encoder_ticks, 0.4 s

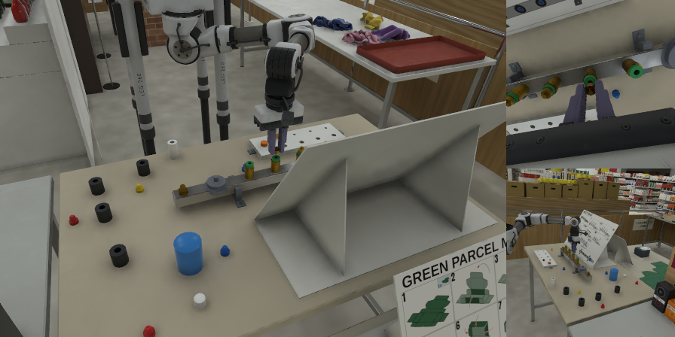R joints -64 100 84 103 80 94 141, 726 99 971, 0 0 -100, -1 -100 0, 15. Torso joints 620. Base. Camera 1413 -265 1482, -73 32 -60, 39 92 2
1322,3180,3001,3220,2954,3115,3649,15,620,0,0,2048

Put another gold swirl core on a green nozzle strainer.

1321,3174,3009,3222,2962,3109,3648,8,620,0,0,2048
